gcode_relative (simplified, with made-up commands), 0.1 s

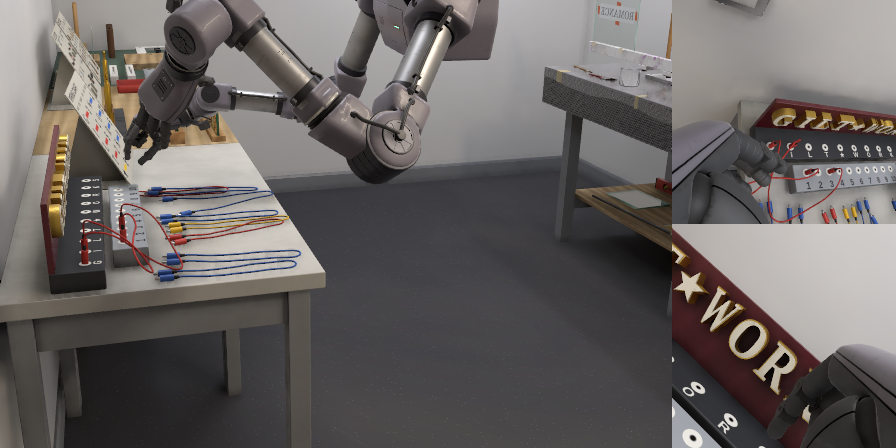R 608 -378 114, 49 7 -87, 83 25 49, 10, tips 15 29 124, 22 65 126, 5 43 74, -11 40 66, -27 38 60. L 498 250 369, -33 -83 -46, -84 3 55, 96, tips 15 12 123, 26 -105 124, 5 -106 125, -16 -106 122, -40 -102 103. Base. Camera 500 1646 648, -17 -93 -34, -98 18 0

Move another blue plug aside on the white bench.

T1 G91 G1 X-6.0 Y-7.0 Z-3.7 A-4.3 B-2.1 C4.2 S11.2
